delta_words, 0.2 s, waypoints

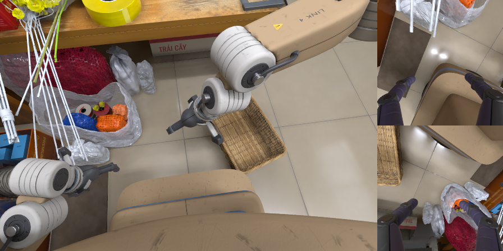R -10 508 203, -32 94 15, -81 -19 -55, 81, tips 0 -52 147, 0 45 148. L -270 580 46, -3 100 6, 82 -1 57, 96, tips 0 56 146, 0 -56 147. Camera 910, 0 93 36, 100 0 0

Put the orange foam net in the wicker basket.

R left 12 down 19 away 15 tipaway 10 ccw 11 tipleft 8 open 17t500494499i500512499 L right 37 down 8 away 85 tipaway 1 ccw 9 tipright 1 close 7t500499500i500506500
